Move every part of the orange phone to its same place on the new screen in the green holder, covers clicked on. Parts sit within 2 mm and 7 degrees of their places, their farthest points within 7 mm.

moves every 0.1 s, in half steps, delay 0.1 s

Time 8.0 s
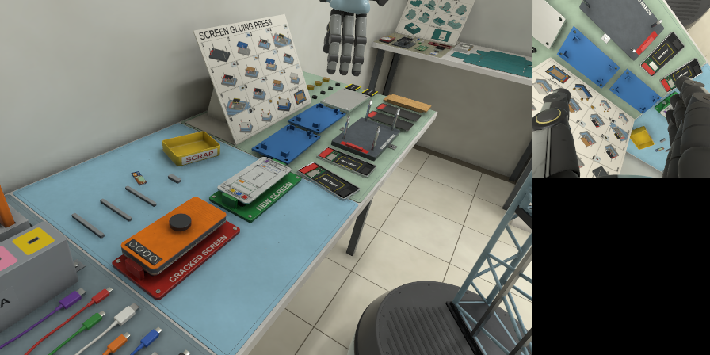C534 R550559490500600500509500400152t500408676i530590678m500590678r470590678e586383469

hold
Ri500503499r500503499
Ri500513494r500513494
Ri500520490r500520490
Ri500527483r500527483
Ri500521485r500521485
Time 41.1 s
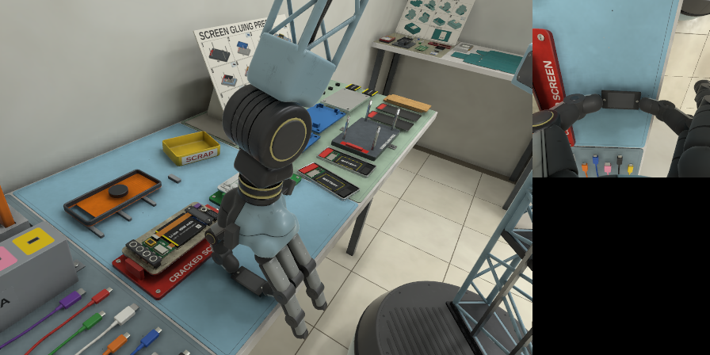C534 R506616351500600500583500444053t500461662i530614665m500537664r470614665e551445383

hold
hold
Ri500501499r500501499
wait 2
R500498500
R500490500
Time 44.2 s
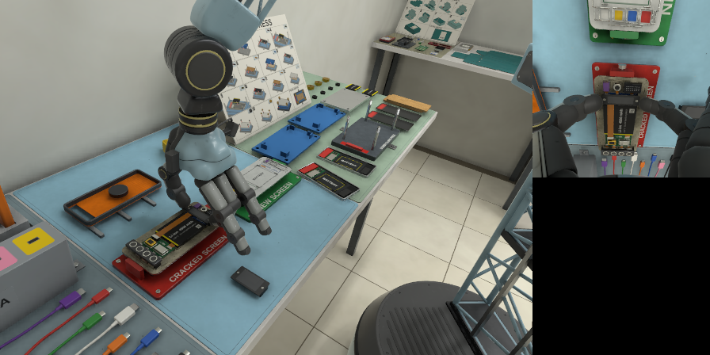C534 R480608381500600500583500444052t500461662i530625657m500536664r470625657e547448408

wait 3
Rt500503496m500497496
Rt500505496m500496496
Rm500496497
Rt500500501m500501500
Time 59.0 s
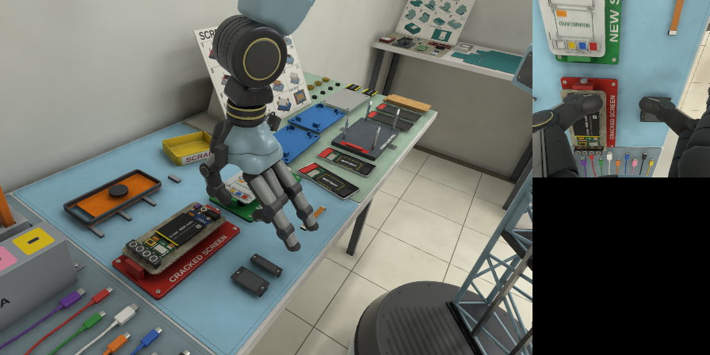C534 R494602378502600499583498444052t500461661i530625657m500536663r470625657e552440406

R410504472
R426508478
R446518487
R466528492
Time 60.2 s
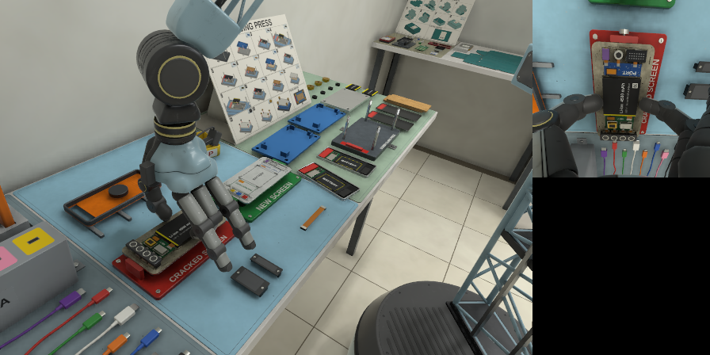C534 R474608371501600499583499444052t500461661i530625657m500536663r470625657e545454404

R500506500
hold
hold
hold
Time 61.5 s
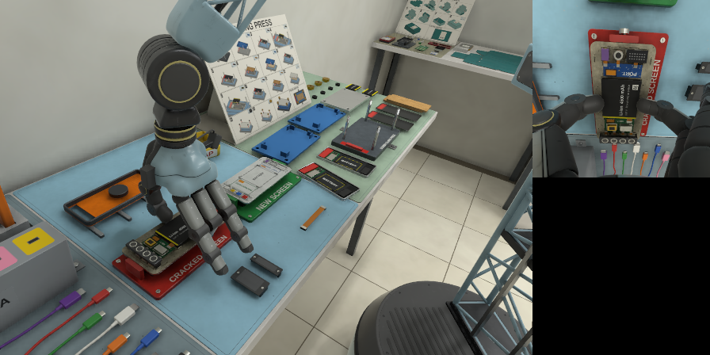C534 R474609371500600499583499444046t500463660i530616664m500532660r470614666e544454403

Ri500492506r500497502
R500500500i500492505r500496503
R500498500i500492505r500493504
R500496500i500493504r500496502
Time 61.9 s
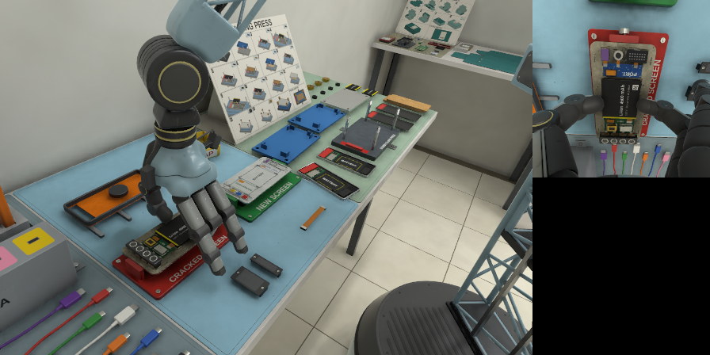C534 R474609371501600499583499444046t500463659i530608669m500532660r470609669e544455403

R500490500i500492504
R501482501r500496502
R504474501r500494503
R511470500
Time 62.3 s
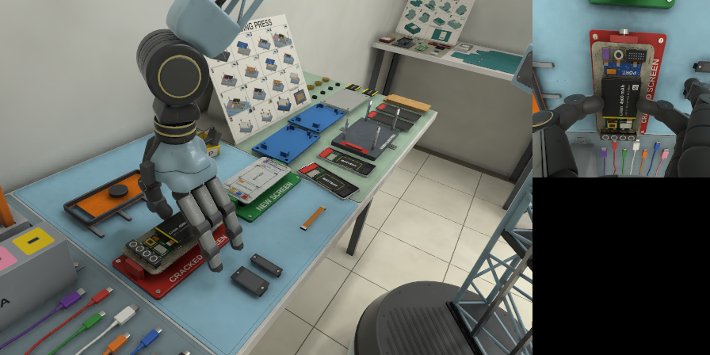C534 R474606372500600499583499444046t500463659i530600673m500532660r470604672e545452404

R527472501r500496502
R547482504
R568490508e524454493
R586498509
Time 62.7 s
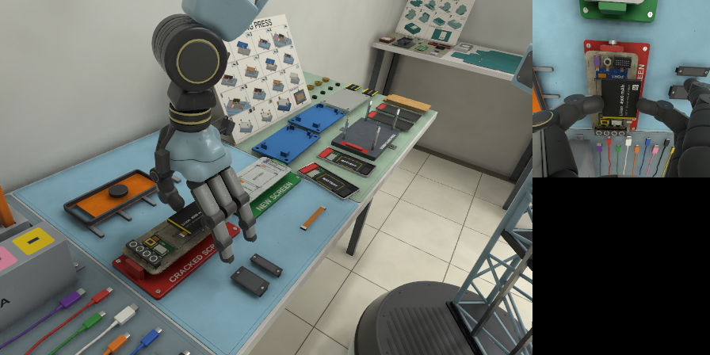C534 R483602372500600499583499444046t500463659i530600673m500532660r470600674e550444404

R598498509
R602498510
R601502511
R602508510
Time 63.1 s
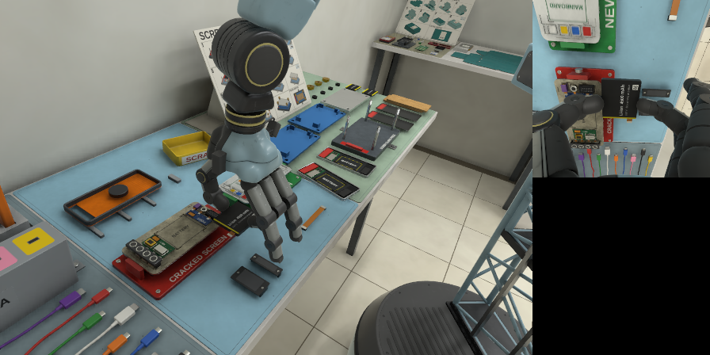C534 R504602374500600499583500444046t500463659i530600673m500532660r470600674e556434402

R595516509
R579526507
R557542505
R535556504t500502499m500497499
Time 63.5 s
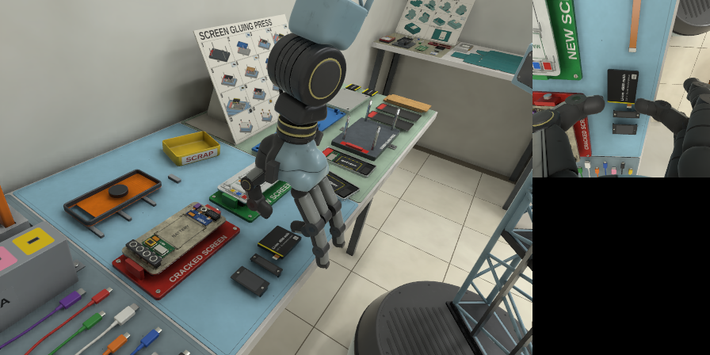C534 R520608376500600499583500444040t500465658i530600673m500528659r470600674e558431398

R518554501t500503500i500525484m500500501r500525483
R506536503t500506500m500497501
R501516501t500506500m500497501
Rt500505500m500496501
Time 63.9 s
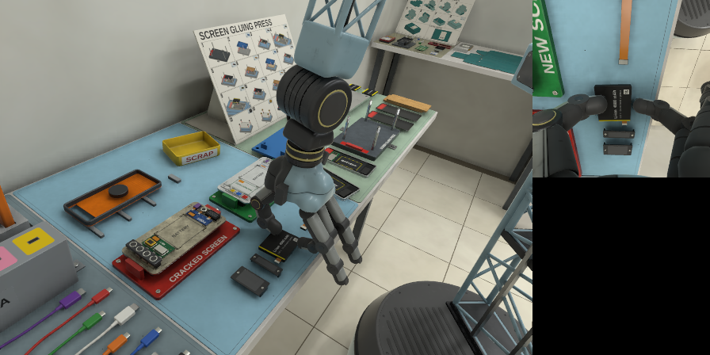C534 R523616376501600499583499444033t500470658i530623659m500526660r470623658e554437395

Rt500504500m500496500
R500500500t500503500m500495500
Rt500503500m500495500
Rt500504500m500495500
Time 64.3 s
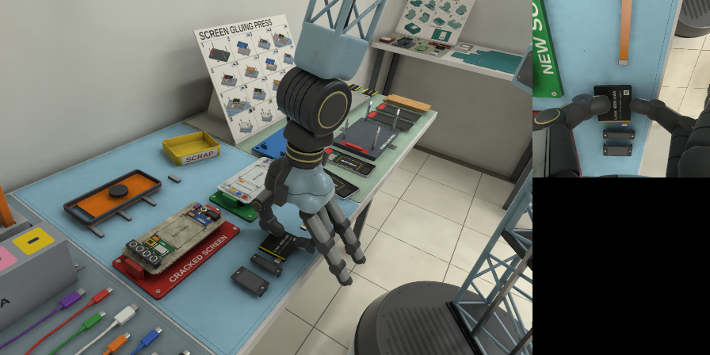C534 R523616376501600499583499444024t500474658i530624657m500521660r470625657e554437395

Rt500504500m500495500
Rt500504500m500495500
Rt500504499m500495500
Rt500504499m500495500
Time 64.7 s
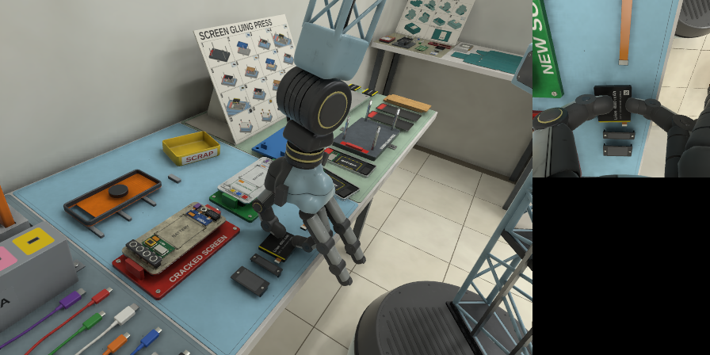C534 R523616376501600499583499444013t500478658i530624657m500515660r470625657e554437395

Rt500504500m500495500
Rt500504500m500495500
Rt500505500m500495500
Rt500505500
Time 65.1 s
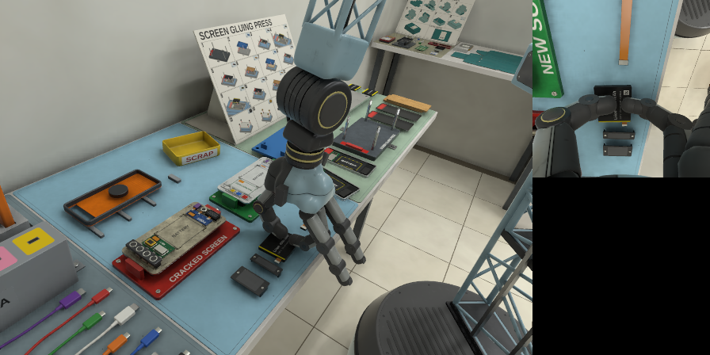C534 R523616376501600499583499444003t500482658i530624657m500509660r470625657e554437395

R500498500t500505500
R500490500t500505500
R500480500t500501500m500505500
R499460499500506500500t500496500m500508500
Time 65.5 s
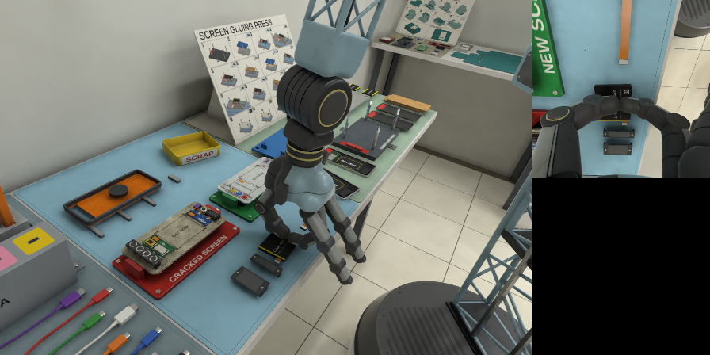C534 R523614376501600499583499444000t500487659i530624657m500509660r470625657e555436396

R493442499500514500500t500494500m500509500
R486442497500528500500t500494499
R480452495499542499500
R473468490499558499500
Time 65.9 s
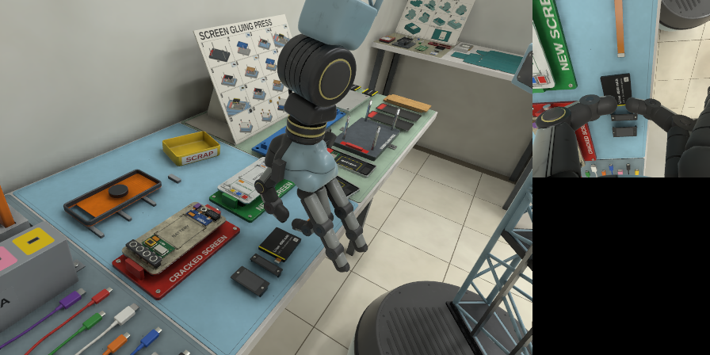C534 R520603375500600499571499429013t500481658i530624657m500517660r470625657e560428397

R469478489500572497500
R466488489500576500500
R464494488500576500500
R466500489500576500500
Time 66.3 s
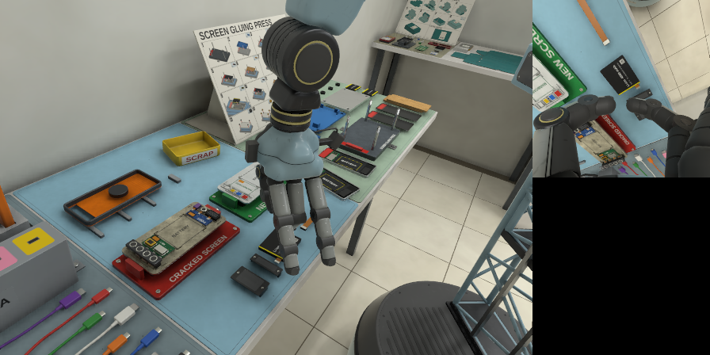C534 R514600373500600498524498403014t500480658i530624657m500517660r470625657e561427392

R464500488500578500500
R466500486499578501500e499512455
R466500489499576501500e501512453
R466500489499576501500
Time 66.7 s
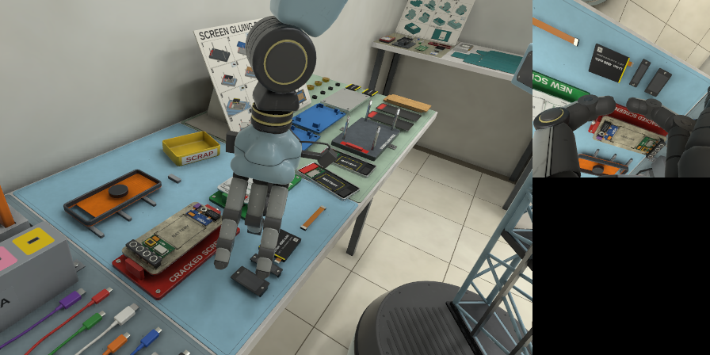C534 R506600370499600498468497405014t500480658i530624657m500517660r470625657e561430383

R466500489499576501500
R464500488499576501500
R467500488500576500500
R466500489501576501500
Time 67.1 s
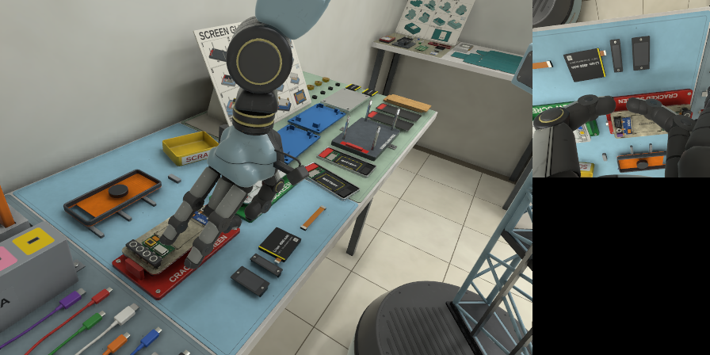C534 R499600368498600498422497438014t500480658i530624657m500517660r470625657e561433373

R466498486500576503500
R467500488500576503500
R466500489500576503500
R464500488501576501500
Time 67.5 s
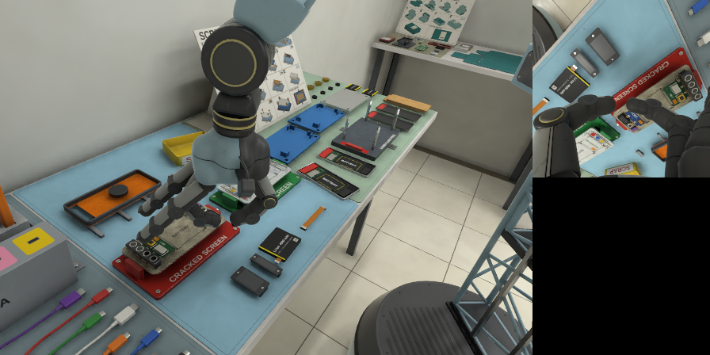C534 R492600365496600499401496489014t500480658i530624657m500517660r470625657e562438362

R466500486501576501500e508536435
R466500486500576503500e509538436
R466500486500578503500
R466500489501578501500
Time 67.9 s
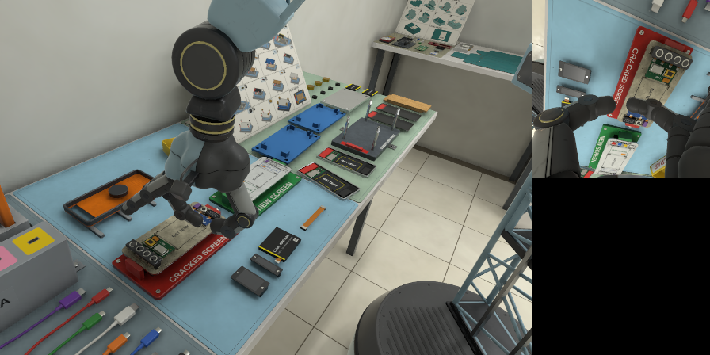C534 R484600363496600502410496544014t500480658i530624657m500517660r470625657e564446349

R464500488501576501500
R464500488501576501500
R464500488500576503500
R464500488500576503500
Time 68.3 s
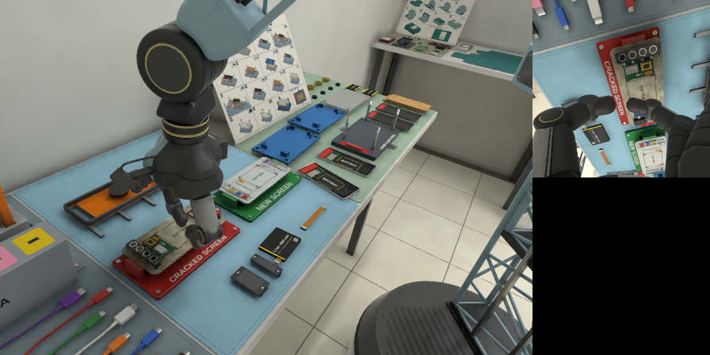C534 R477600360498600505448495585014t500480658i530624657m500517660r470625657e564456340

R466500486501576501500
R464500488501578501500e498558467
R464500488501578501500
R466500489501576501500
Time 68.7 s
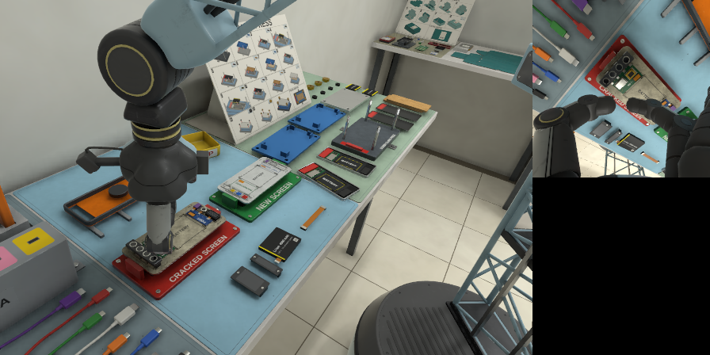C534 R470600357500600506502494600014t500480658i530624657m500517660r470625657e564467334

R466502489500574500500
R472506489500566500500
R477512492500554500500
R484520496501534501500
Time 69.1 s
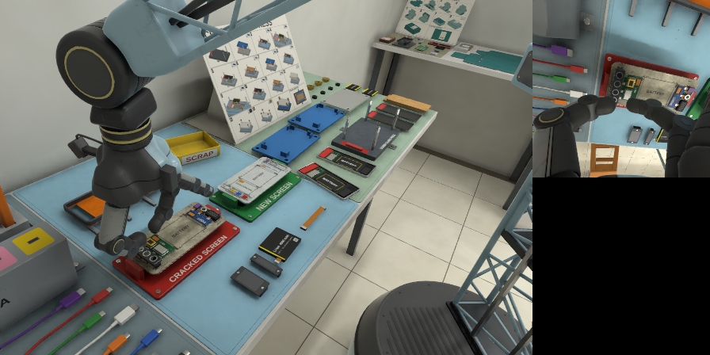C534 R464601355504600506548493587014t500480658i530624657m500517660r470625657e561477333

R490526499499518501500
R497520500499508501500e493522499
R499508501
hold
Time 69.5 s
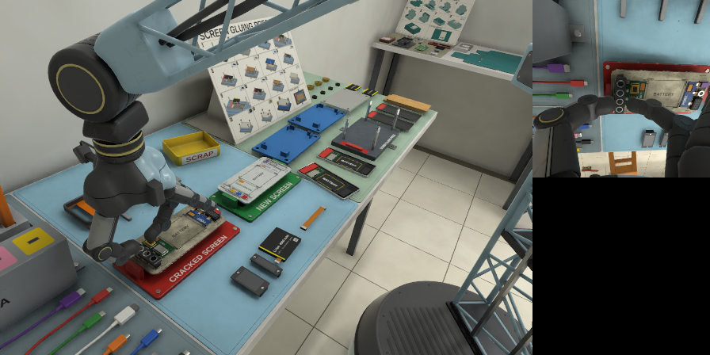C534 R462605355504600506556493583014t500480658i530624657m500517660r470625657e560481333

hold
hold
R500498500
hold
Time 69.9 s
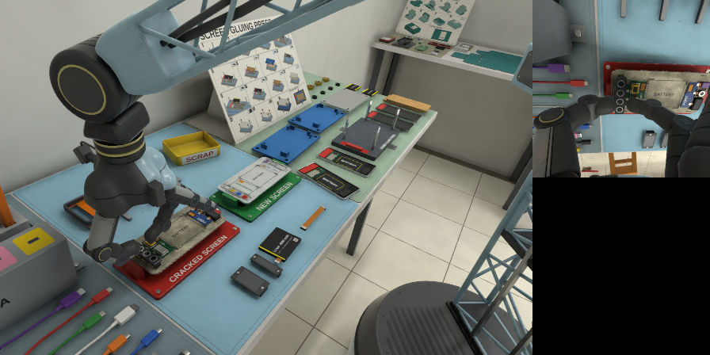C534 R462605355504600506556493583014t500480658i530624657m500517660r470625657e560481333

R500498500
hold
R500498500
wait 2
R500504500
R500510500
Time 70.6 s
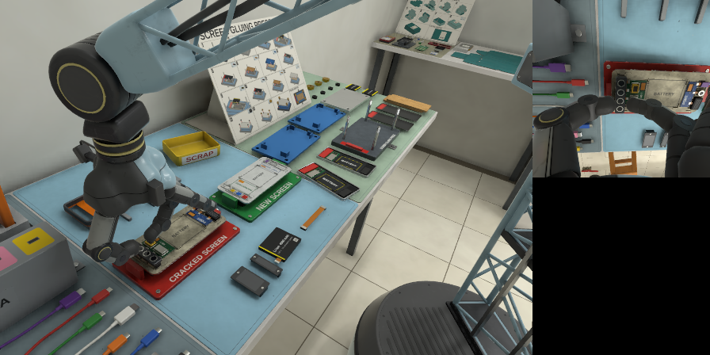C534 R462605355504600506556493583014t500480658i530624657m500517660r470625657e560481333

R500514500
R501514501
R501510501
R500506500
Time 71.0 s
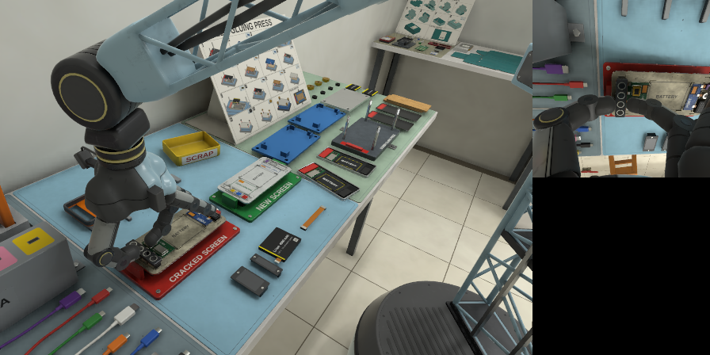C534 R462607355504600506556493583014t500480658i530624657m500517660r470625657e559483333

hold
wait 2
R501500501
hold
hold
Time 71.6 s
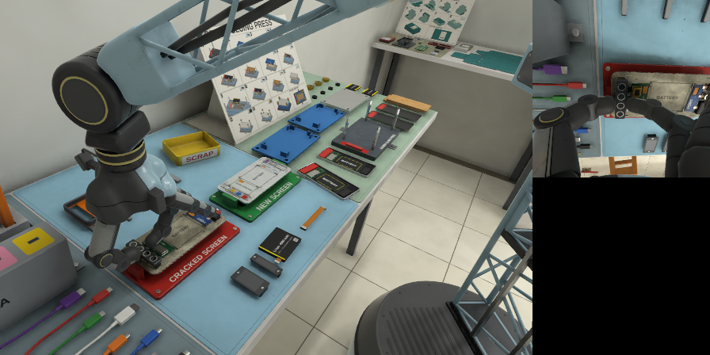C534 R462608355504600506556493583014t500480658i530624657m500517660r470625657e559483333

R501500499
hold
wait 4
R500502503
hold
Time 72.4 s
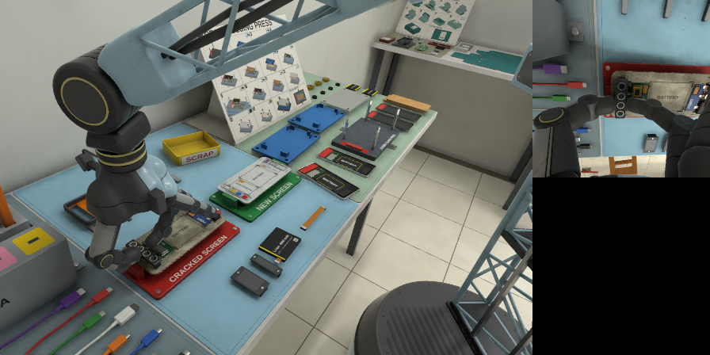C534 R463608355504600506556493583014t500480658i530624657m500517660r470625657e559483333

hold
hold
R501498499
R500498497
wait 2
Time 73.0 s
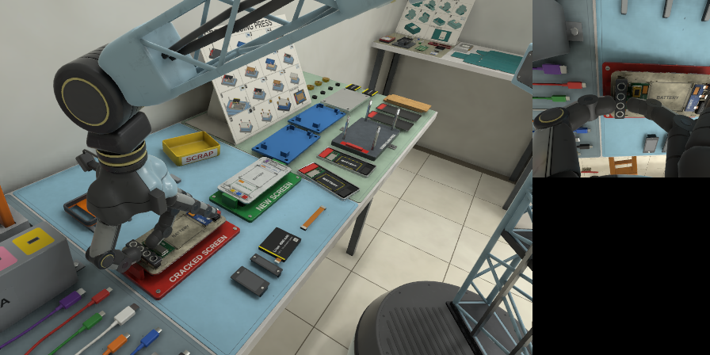C534 R463608354504600506556493583014t500480658i530624657m500517660r470625657e559483333

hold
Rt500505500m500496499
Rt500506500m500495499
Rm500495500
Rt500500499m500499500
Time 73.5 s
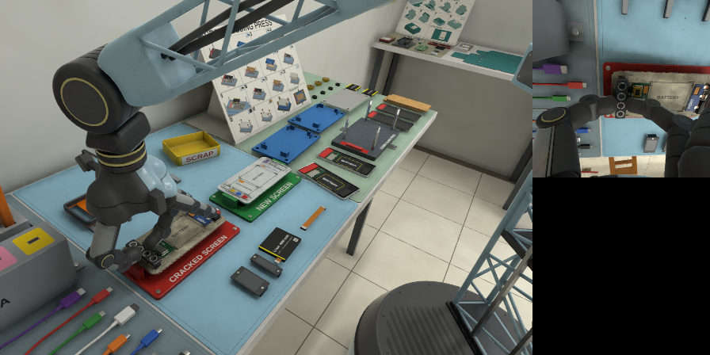C534 R463608355504600506556493583010t500483658i530624657m500516661r470625657e559483333

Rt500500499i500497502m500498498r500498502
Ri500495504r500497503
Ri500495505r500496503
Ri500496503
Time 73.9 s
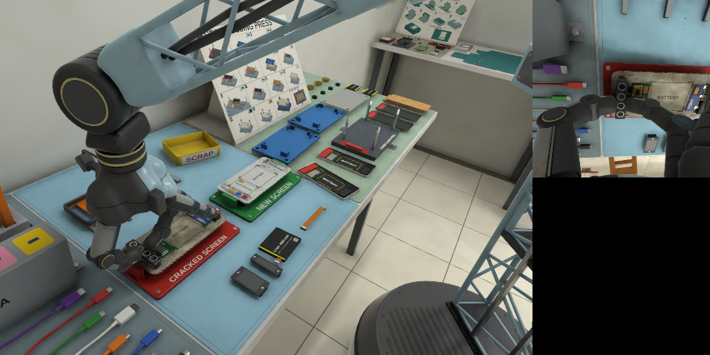C534 R463608355504600506556493583010t500482658i530621660m500515660r470623659e559483333

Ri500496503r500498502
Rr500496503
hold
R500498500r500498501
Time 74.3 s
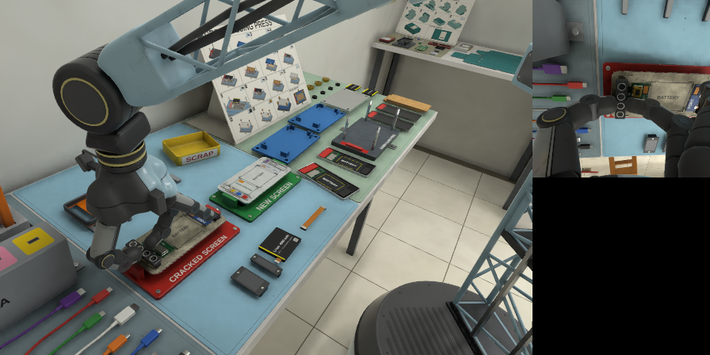C534 R463608355504600506556493583010t500482658i530617663m500515660r470618663e559483333

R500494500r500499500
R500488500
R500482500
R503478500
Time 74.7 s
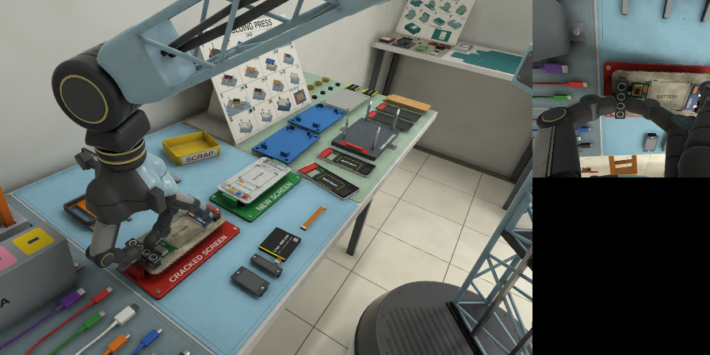C534 R462606354504600506556493583010t500482658i530617663m500515660r470616663e560482333

R510476498501500499500
R527480493
R545490485
R566496478
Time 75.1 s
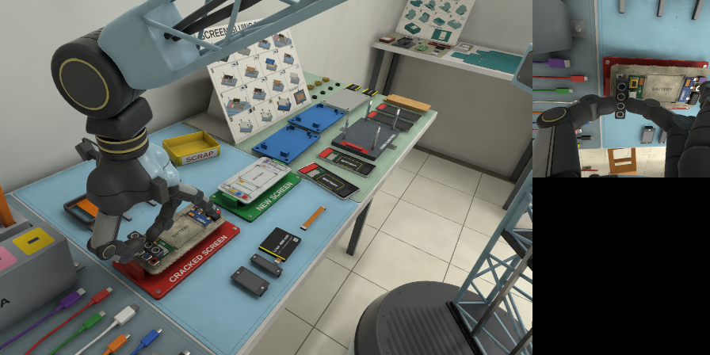C534 R466602353504600506556493583010t500482658i530617663m500515660r470616663e563476330

R583500472e554460453
R596500468e561460448
R599504467e563460452
R590514470e553470460
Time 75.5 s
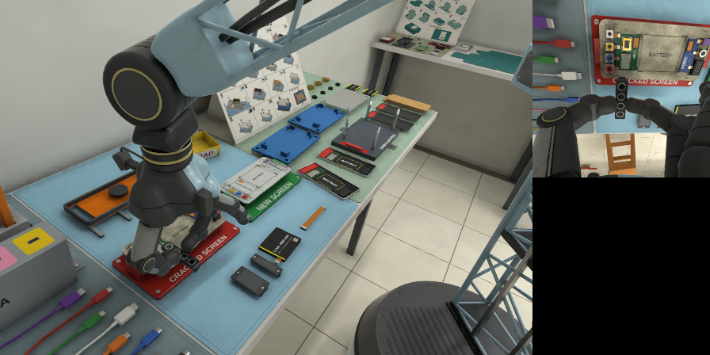C534 R484602347504600506556493583010t500482658i530617663m500515660r470616663e575467320

R575524475e543484467
R555538481
R534550488
R515548496
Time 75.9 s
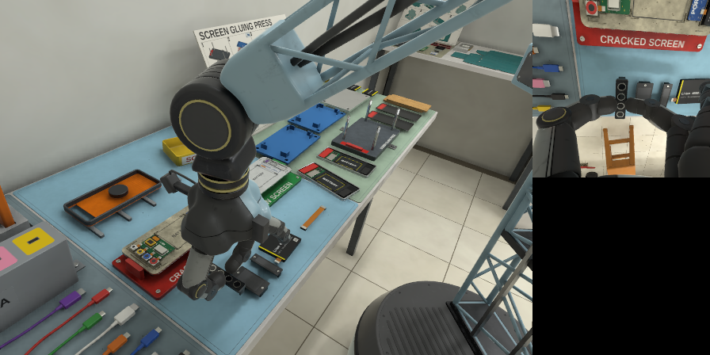C534 R498609343504600506556493583010t500482658i530617663m500515660r470616663e581467315

R506534500
R501518499
R500510500
hold
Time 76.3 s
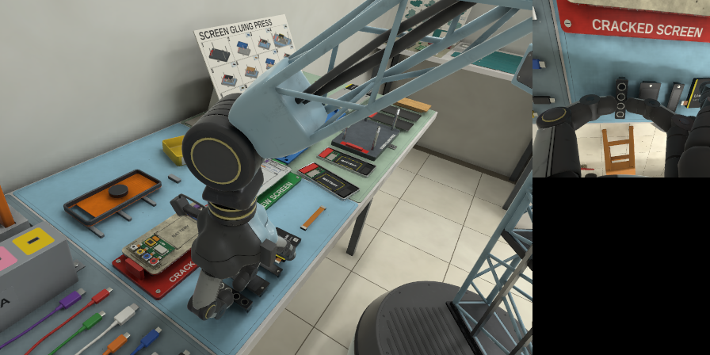C534 R500615342504600506556492583010t500482658i530617663m500515660r470616663e580470315

hold
R500500500
hold
hold
Rm500499500
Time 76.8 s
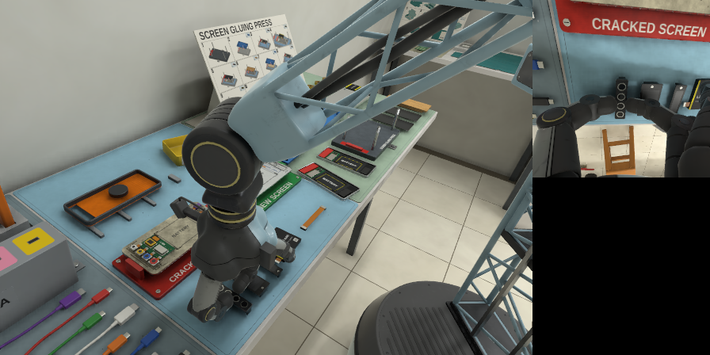C534 R500616342504600506556493583010t500482658i530617663m500515660r470616663e580470315

Rt500500499m500499500
Rt500499500m500501500
hold
Rt500498500i500501499m500503500r500502499
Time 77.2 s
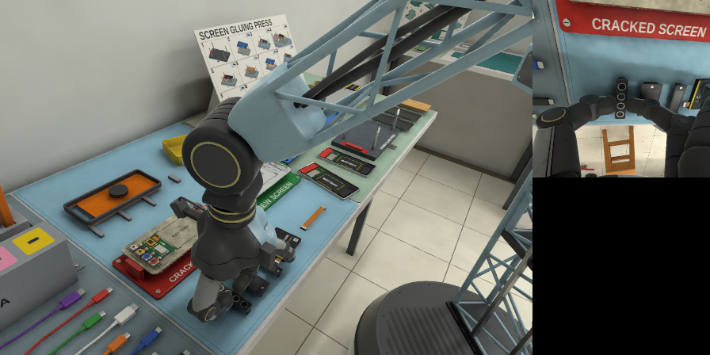C534 R500616342504600506556493583011t500482658i530617663m500516660r470616663e580470315

Ri500504497r500505497
Ri500506495r500506496
Rt500499500i500506495r500505496
hold
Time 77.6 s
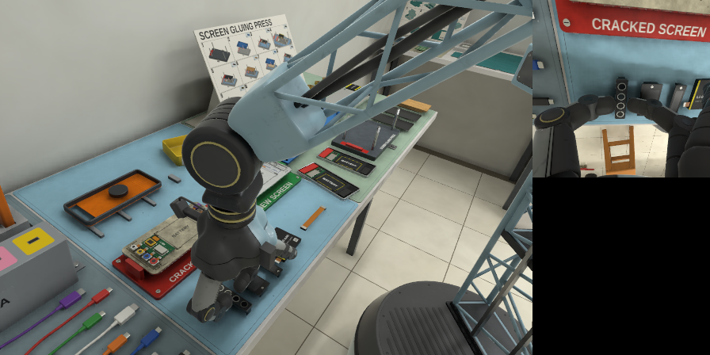C534 R500616342504600506556493583014t500480658i530622659m500518660r470622659e580470315

Rr500502498
hold
Ri500501499
hold
R500494500
R500486500
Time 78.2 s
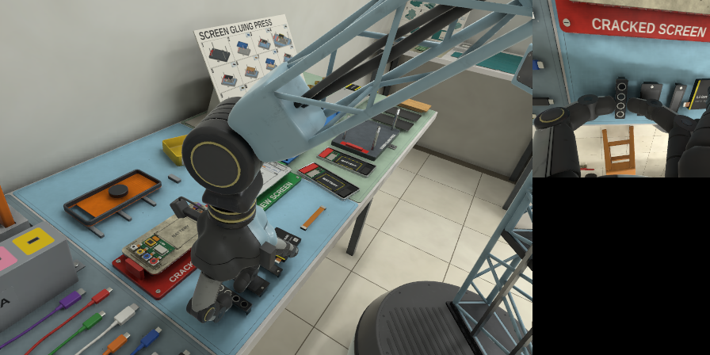C534 R500615342504600506556492583015t500480658i530624657m500518660r470624657e580470315

R497472503
R492454503t500503499i500498502m500495498r500498501
R477446506t500501500i500501500m500499500r500501500e504480504
R462454510t500502499i500500501m500497499r500501500
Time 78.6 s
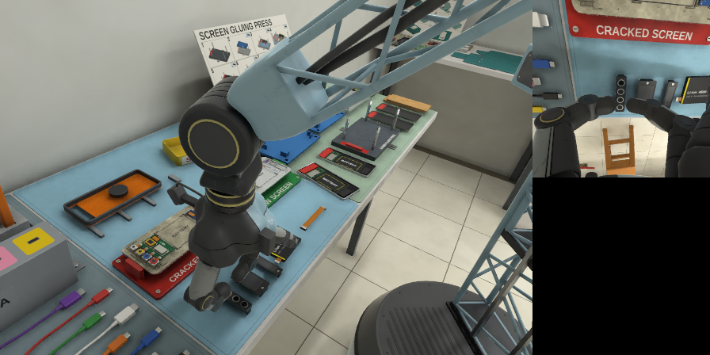C534 R498607343504600506556493583011t500481657i530624657m500516659r470623658e581465316

R442468516501500499500t500506498i500495504m500491496r500497503
R425482522503500497500t500500501i500499500m500499500r500499500
R417490525503500497500t500504499i500499500m500494498r500498501
R415498524t500499501i500503497m500504503r500503497
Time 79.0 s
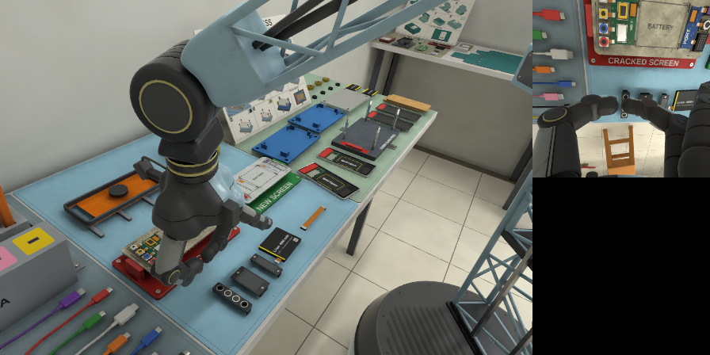C534 R483602347506600508555490583005t500484657i530618663m500511658r470619662e573470321

R423502522503502500500t500499501i500503497r500506495
R435508521e459548527
R452518515r500505496
R470530507500500500500m500501500r500503497
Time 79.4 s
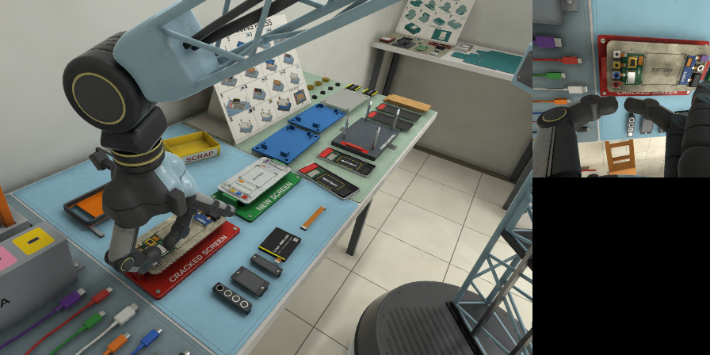C534 R469604351507599510556488582008t500483658i530616665m500515660r470623658e564480328

R486528503
R494516500r500501499
Ri500506495
R501498501
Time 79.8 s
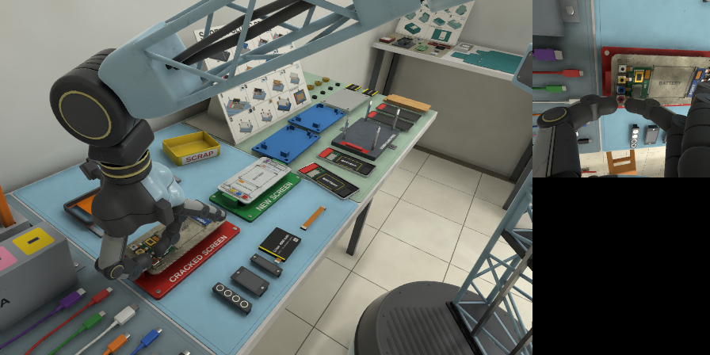C534 R467608351507599510556488582009t500483658i530616664m500515660r470625657e562484329

hold
R500502500i500505496
R501506501i500505496
R500508503500502500500i500505496
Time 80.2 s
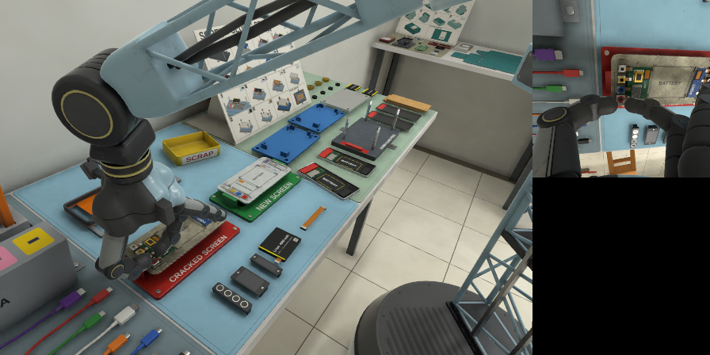C534 R467608351507599510556488582009t500483658i530621660m500515660r470625657e562484329

R501506501i500504496
R500504500
Ri500503497
hold
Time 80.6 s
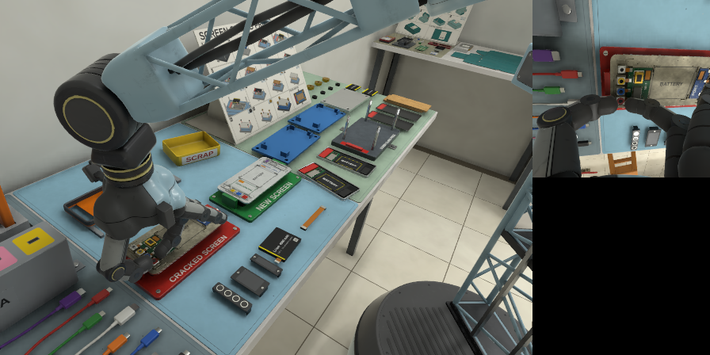C534 R467609351507599509557488581009t500483658i530622660m500515660r470625657e562484329

Ri500505496
hold
Rt500504500i500502498m500496500
Rt500505500m500495500
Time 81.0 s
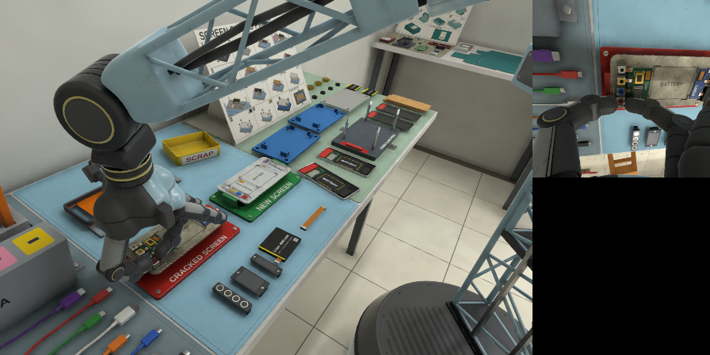C534 R467609351507599509557488581008t500483658i530625657m500514660r470625657e562484329

Rt500505500m500495500
Rt500501499i500499501m500498499
Ri500497502r500497502
Ri500496503r500496503
Ri500496503r500496503
hold
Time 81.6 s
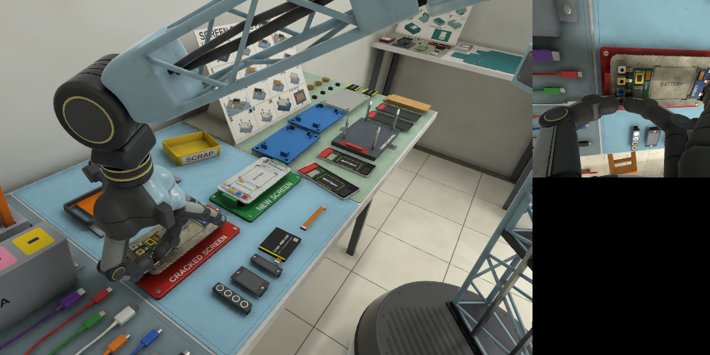C534 R467609351507599509557488581006t500484658i530620660m500513661r470620660e562484329

hold
R501496501
R501492501t500501499i500499501r500499501
R500486500
R503480506r500499501
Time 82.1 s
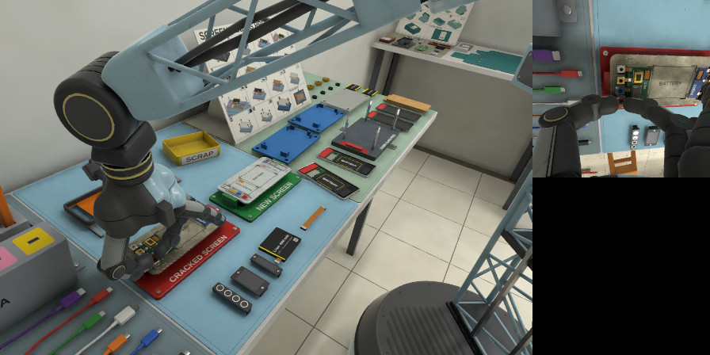C534 R468608351507599509557488581005t500484658i530619661m500513661r470620661e562483329

R523478534499500501500
R548480563499498501500
R559498580499498501500e514448503
R558516576499498501500e506468506
